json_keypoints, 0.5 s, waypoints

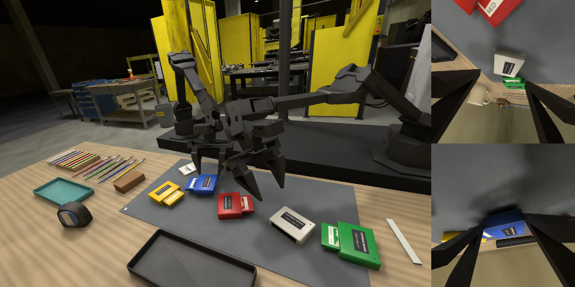R 420 -79 886, 60 18 -78, -31 95 -2, 59. L 484 140 934, 29 56 -78, -89 45 -1, 66. Camera 830 245 1232, -74 -51 -43, -51 85 -13
{"right": {"points": [348.2, -100.7, 980.3, 432.0, -116.6, 887.1, 407.6, -41.3, 885.9]}, "left": {"points": [449.2, 72.9, 1027.7, 445.4, 159.1, 933.8, 522.2, 120.7, 934.7]}}

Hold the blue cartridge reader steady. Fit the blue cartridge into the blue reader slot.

{"right": {"points": [348.5, -100.0, 972.4, 431.1, -110.9, 879.3, 409.8, -45.0, 878.4]}, "left": {"points": [455.6, 73.9, 1005.6, 445.7, 161.3, 913.4, 525.1, 128.6, 913.9]}}
